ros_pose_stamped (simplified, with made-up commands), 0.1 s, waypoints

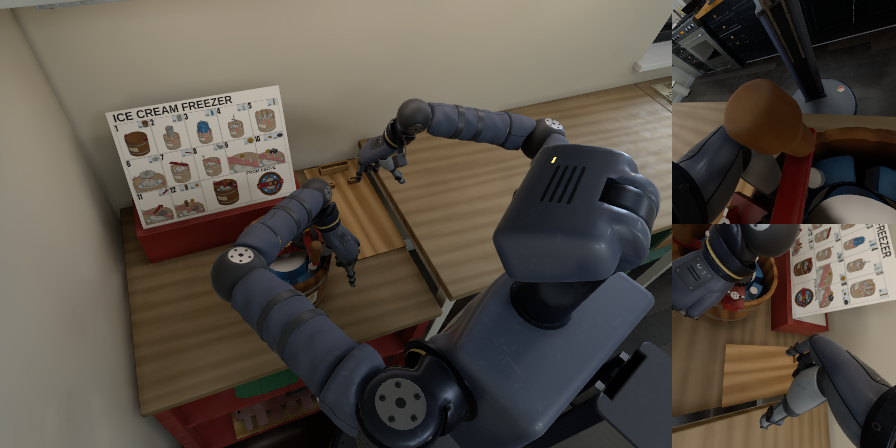R 526 -198 283, -13 -27 -95, 77 57 -27, 68, tips 15 -10 124, 15 102 125, 6 44 74, -10 40 66, -21 39 60. L 444 4 144, 8 13 -99, 93 34 12, 66, tips 16 7 123, 15 -104 124, 6 -44 74, -9 -40 66, -21 -39 60. Base. Camera 24 408 1063, 45 -43 -78, -63 -78 6
right_pose: {position: {x: 0.5260, y: -0.1977, z: 0.2830}, orientation: {x: 0.437, y: 0.887, z: -0.152, w: 0.002}}
right_gripper: {position: 0.0681}
right_thumb: {thumb_x: 0.0152, thumb_y: -0.0102, thumb_z: 0.1236}
right_index: {index_x: 0.0150, index_y: 0.1020, index_z: 0.1249}
right_middle: {middle_x: 0.0063, middle_y: 0.0437, middle_z: 0.0742}
right_ring: {ring_x: -0.0099, ring_y: 0.0405, ring_z: 0.0660}
right_little: {little_x: -0.0211, little_y: 0.0389, little_z: 0.0599}
left_pose: {position: {x: 0.4437, y: 0.0036, z: 0.1445}, orientation: {x: -0.568, y: -0.820, z: -0.077, w: 0.007}}
left_gripper: {position: 0.0662}
left_thumb: {thumb_x: 0.0158, thumb_y: 0.0073, thumb_z: 0.1228}
left_index: {index_x: 0.0154, index_y: -0.1040, index_z: 0.1243}
left_middle: {middle_x: 0.0060, middle_y: -0.0438, middle_z: 0.0743}
left_ring: {ring_x: -0.0095, ring_y: -0.0402, ring_z: 0.0665}
left_little: {little_x: -0.0210, little_y: -0.0388, little_z: 0.0600}
base: {forward: 0.0000, left: 0.0000, turn_left: 0.000}

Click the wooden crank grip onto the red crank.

right_pose: {position: {x: 0.5270, y: -0.1971, z: 0.2821}, orientation: {x: 0.435, y: 0.887, z: -0.151, w: 0.003}}
right_thumb: {thumb_x: 0.0145, thumb_y: -0.0096, thumb_z: 0.1239}
right_index: {index_x: 0.0148, index_y: 0.1030, index_z: 0.1245}
right_middle: {middle_x: 0.0062, middle_y: 0.0446, middle_z: 0.0751}
right_ring: {ring_x: -0.0099, ring_y: 0.0405, ring_z: 0.0653}
right_little: {little_x: -0.0209, little_y: 0.0388, little_z: 0.0599}
left_pose: {position: {x: 0.4423, y: 0.0016, z: 0.1485}, orientation: {x: -0.569, y: -0.819, z: -0.076, w: 0.013}}
left_gripper: {position: 0.0645}
left_thumb: {thumb_x: 0.0130, thumb_y: 0.0056, thumb_z: 0.1229}
left_index: {index_x: 0.0151, index_y: -0.1035, index_z: 0.1250}
left_middle: {middle_x: 0.0063, middle_y: -0.0434, middle_z: 0.0748}
left_ring: {ring_x: -0.0095, ring_y: -0.0402, ring_z: 0.0664}
left_little: {little_x: -0.0208, little_y: -0.0388, little_z: 0.0599}
base: {forward: 0.0000, left: 0.0000, turn_left: -0.001}
